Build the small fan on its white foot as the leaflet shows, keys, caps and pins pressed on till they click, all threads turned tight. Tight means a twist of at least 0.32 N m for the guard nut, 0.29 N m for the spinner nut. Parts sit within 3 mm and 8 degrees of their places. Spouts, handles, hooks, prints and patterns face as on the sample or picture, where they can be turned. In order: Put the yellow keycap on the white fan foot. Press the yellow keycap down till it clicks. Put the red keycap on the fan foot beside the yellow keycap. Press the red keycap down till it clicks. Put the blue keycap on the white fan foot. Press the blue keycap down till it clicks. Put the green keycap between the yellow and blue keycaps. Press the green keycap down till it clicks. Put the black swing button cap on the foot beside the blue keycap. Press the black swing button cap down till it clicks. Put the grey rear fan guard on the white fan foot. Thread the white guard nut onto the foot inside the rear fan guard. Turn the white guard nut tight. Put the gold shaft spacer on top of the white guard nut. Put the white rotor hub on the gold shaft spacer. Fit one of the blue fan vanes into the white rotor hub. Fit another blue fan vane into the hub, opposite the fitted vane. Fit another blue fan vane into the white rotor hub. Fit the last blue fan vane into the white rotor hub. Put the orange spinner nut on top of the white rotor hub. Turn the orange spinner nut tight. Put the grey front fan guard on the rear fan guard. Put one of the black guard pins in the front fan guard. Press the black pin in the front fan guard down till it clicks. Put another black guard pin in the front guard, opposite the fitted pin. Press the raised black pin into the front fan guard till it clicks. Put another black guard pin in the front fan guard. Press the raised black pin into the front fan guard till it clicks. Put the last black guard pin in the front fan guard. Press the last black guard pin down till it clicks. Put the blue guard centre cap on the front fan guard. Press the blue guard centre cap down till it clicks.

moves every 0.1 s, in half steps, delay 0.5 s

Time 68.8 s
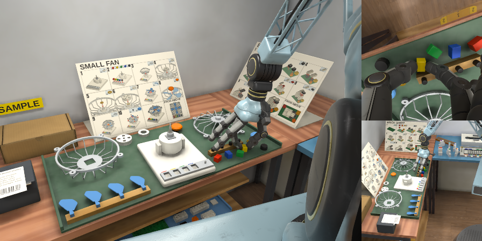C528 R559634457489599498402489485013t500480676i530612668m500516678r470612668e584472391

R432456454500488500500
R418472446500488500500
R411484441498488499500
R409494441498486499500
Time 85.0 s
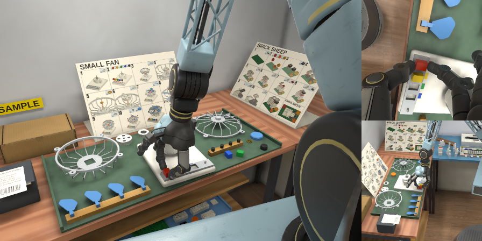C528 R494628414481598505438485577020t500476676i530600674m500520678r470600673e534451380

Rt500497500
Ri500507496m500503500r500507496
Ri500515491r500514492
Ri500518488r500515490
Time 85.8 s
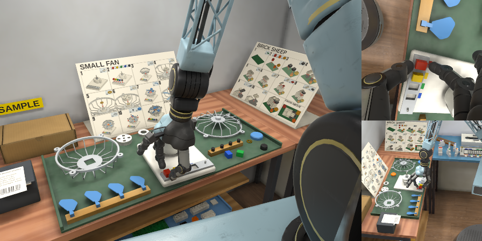C528 R494628414481598505438485577029t500472676i530603672m500524678r470603672e534451380

R500498500r500504497
R500490500
R498482501
R491478510502500494500
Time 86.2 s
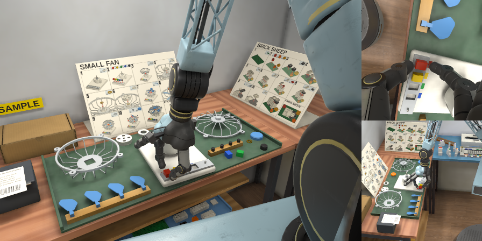C528 R494628414481598505438485577030t500472676i530621660m500525678r470622660e534451380

R484478518502500486500
R475486522501502482500e413492469
R475496522503502482500e413502476
R484504518504502487500
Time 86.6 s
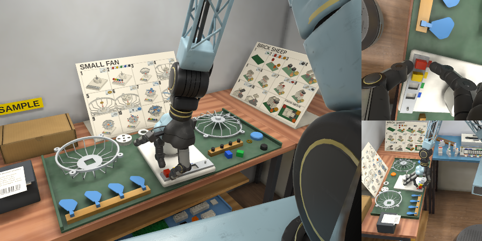C528 R493627414481598505438485577030t500472676i530625657m500525678r470624658e534451380

R491506510
R498510501
R502516501
R500518500
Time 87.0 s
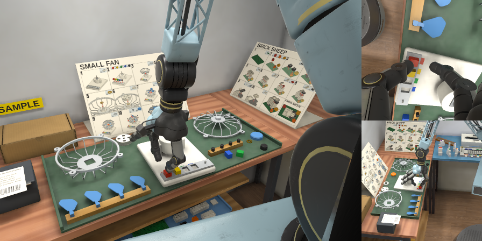C528 R490623418490599506438489577030t500472676i530624657m500525678r470625657e523448374

R498520499
R500522500
R499524502
Rt500497502
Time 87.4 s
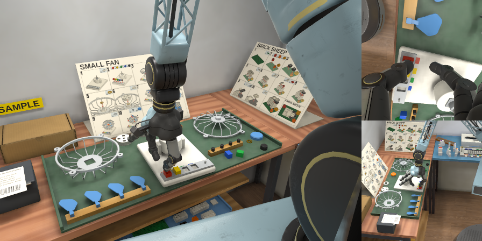C528 R489625420494600507438491578030t500472676i530624657m500525678r470625657e514449373

R497522503t500496503
Rt500495503
hold
Rt500494504
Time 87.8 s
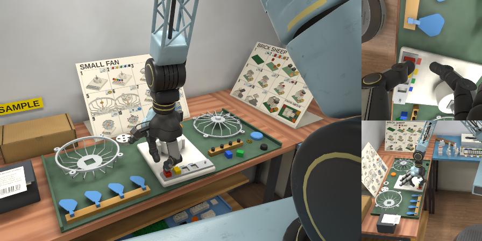C528 R489626419496600506438492578027t500475674i530624657m500525678r470625657e513450373

R497520503503500503500
Rt500494504
Rt500493504
R499512502
R499500502t500495503m500499500
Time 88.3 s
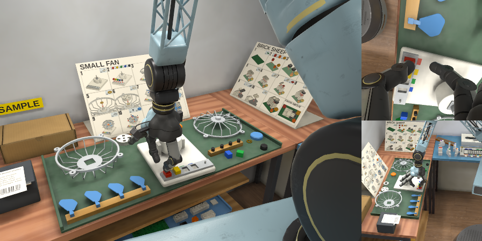C528 R489626419496600506437493578028t500474674i530624657m500525678r470625657e512450374

R500478500t500500501m500497499r500499501
R502454499m500499500r500500501
R517436507503512503500t500503498m500499500
R538436518501530502500t500502499
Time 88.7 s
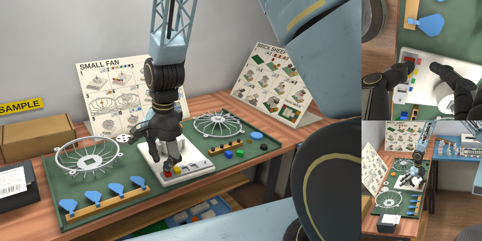C528 R489626420496600505437494578028t500474675i530624657m500525678r470625657e512450374

R560454531501548502500
R572476539502558501500
R579494541502560501500r500501499
R581500542502562501500
